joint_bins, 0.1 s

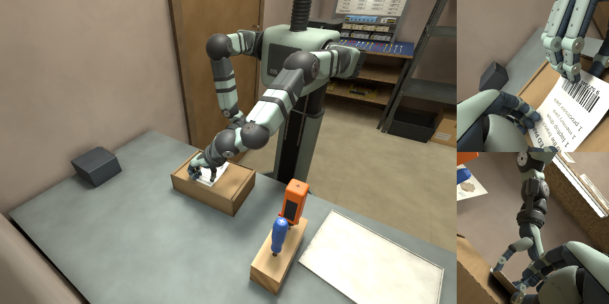R joints 104 -16 17 106 -29 95 -41, 522 48 903, 77 25 -58, 56 17 81, 19, tips 13 22 105, 17 54 105, 4 53 105, -10 53 102. L joints 104 -2 -10 49 -56 -28 -34, 607 71 888, -2 -2 -100, -26 97 -2, 36, tips 13 -15 104, 18 -63 105, 4 -63 105, -11 -64 102. Torso joints 724. Base. Camera 922 507 1391, -55 -57 -61, -71 70 -2

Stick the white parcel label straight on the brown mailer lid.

131 127 127 136 127 129 130 51 128 130 128 128 128 128 128 128 128 128 128 128 128 128 128 128 128 128 128 115 128 128 128 128 128 128 128 128 128 128 128 128 128 128 128 128
